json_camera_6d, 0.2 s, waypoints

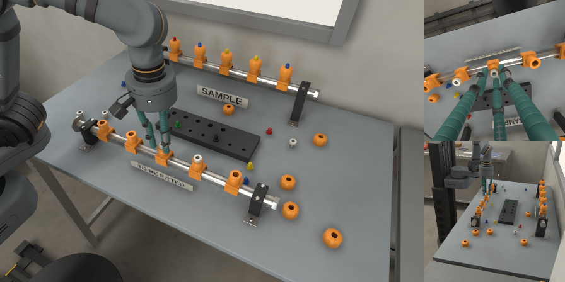R -125 5 680, -1 70 72, -100 2 -4, 29. Base. Camera 600, 1 -70 -71
{"arm": {"position": [-0.125, 0.005, 0.680], "rotation": [0.041, 0.718, -0.695, -0.999, 0.022, -0.036], "gripper": 0.029}, "base": [0.000, 0.000, 0.000]}

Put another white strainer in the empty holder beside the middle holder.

{"arm": {"position": [-0.126, -0.002, 0.674], "rotation": [0.044, 0.717, -0.696, -0.999, 0.032, -0.030], "gripper": 0.029}, "base": [0.000, 0.000, 0.000]}
